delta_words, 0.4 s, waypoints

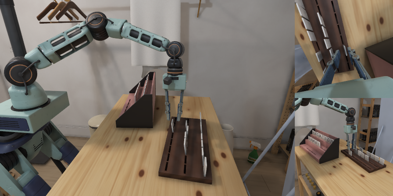R 105 389 726, -2 99 -14, -98 1 22, 31. Base. Camera 482, -1 38 92, 100 3 0

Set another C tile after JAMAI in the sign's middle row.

R right 1 down 25 tipaway 0
